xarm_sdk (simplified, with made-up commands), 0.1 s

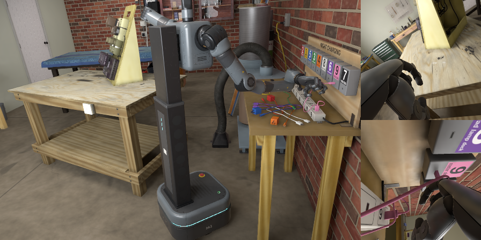R 515 -484 978, -58 -65 -49, 46 -76 47, 16, tips 17 24 107, 26 69 109, 6 44 75, -13 40 67. L 182 523 1061, -5 17 -98, 81 -56 -14, 14, tips 17 -25 108, 26 -67 109, 6 -44 75, -13 -40 66. Base. Camera -643 -1356 1438, 37 84 -39, 90 -43 -8
right.set_servo_cartesian([514.6, -483.8, 978.4, 136.1, 47.4, -4.2])
right.set_gripper_position(142)
right.move_thumb(17.2, 23.8, 107.3)
right.move_index(26.0, 69.0, 108.8)
right.move_middle(5.6, 43.7, 74.9)
right.move_ring(-13.1, 40.2, 66.9)
left.set_servo_cartesian([181.9, 523.3, 1061.0, -171.7, -6.3, 54.4])
left.set_gripper_position(121)
left.move_thumb(17.3, -25.4, 107.7)
left.move_index(25.8, -67.4, 109.3)
left.move_middle(5.6, -43.7, 74.6)
left.move_ring(-13.1, -40.3, 66.4)
base.move(0.0, 0.0, 0.0)

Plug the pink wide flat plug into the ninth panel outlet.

right.set_servo_cartesian([505.3, -477.2, 986.7, 136.0, 47.5, -4.4])
right.set_gripper_position(141)
right.move_thumb(17.2, 23.9, 107.3)
right.move_index(25.7, 69.4, 108.7)
right.move_middle(5.6, 44.1, 74.6)
right.move_ring(-13.1, 40.2, 67.0)
left.set_gripper_position(119)
left.move_thumb(17.2, -25.6, 107.7)
left.move_index(25.8, -67.5, 109.3)
left.move_middle(5.6, -44.4, 74.5)
left.move_ring(-13.3, -40.2, 66.5)
